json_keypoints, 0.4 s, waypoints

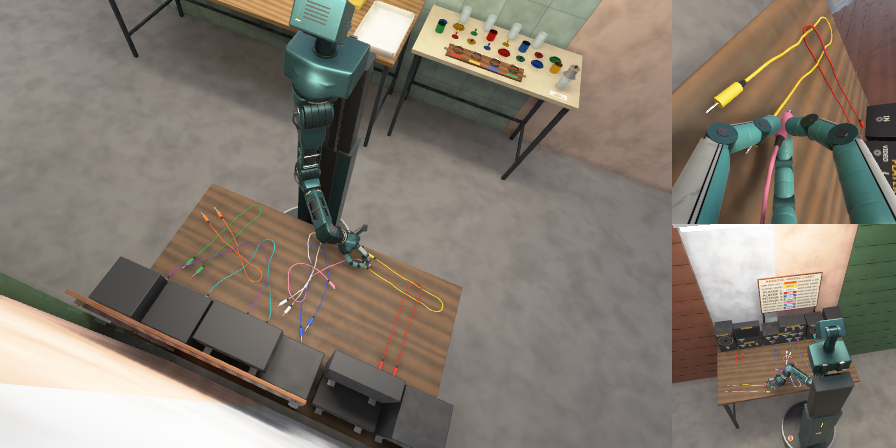R 232 336 45, 17 81 -56, 91 10 41, 8, tips 0 -13 152, 9 5 150, -12 7 152. Base. Camera 831 304 1374, -47 -10 -88, -39 91 11
{"arm": {"points": [211.8, 238.7, 112.6, 218.8, 334.5, 39.4, 244.5, 337.4, 51.0], "thumb": [0.0, -12.8, 152.2], "index": [9.2, 5.3, 150.4], "middle": [-12.1, 7.0, 152.2]}, "base": [0.0, 0.0, 0.000]}

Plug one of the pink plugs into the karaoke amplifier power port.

{"arm": {"points": [212.9, 236.8, 126.5, 222.5, 333.9, 56.0, 240.6, 336.0, 64.2], "thumb": [0.0, -7.6, 149.2], "index": [4.9, 3.7, 148.6], "middle": [-3.6, 3.0, 148.1]}}
